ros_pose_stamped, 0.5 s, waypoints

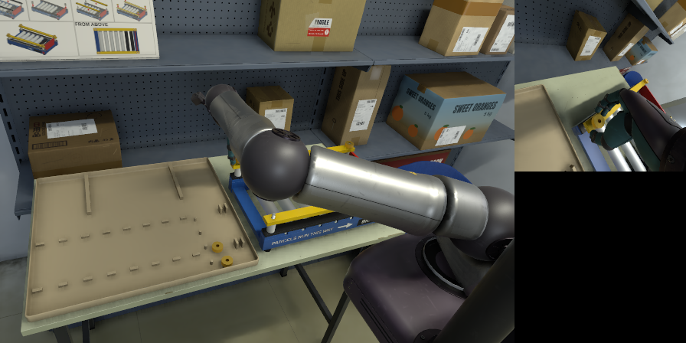R 611 188 130, -1 2 -100, 50 -87 -3, 35, tips 14 22 124, 24 72 126, 6 73 125, -10 41 61, -22 40 55. Base. Camera -156 539 710, 71 -38 -59, -39 -91 13
pose: {position: {x: 0.6105, y: 0.1876, z: 0.1302}, orientation: {x: -0.966, y: -0.259, z: 0.004, w: 0.013}}
gripper: {position: 0.0349}
thumb: {thumb_x: 0.0144, thumb_y: 0.0224, thumb_z: 0.1243}
index: {index_x: 0.0239, index_y: 0.0720, index_z: 0.1256}
middle: {middle_x: 0.0065, middle_y: 0.0726, middle_z: 0.1250}
ring: {ring_x: -0.0102, ring_y: 0.0408, ring_z: 0.0610}
little: {little_x: -0.0219, little_y: 0.0395, little_z: 0.0553}
base: {forward: 0.0000, left: 0.0000, turn_left: 0.000}

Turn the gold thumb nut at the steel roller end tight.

pose: {position: {x: 0.6079, y: 0.1844, z: 0.1292}, orientation: {x: -0.725, y: -0.689, z: -0.001, w: 0.003}}
gripper: {position: 0.0346}
thumb: {thumb_x: 0.0146, thumb_y: 0.0221, thumb_z: 0.1243}
index: {index_x: 0.0241, index_y: 0.0715, index_z: 0.1258}
middle: {middle_x: 0.0067, middle_y: 0.0713, middle_z: 0.1250}
ring: {ring_x: -0.0103, ring_y: 0.0398, ring_z: 0.0660}
little: {little_x: -0.0209, little_y: 0.0395, little_z: 0.0593}
base: {forward: -0.0001, left: 0.0000, turn_left: 0.000}
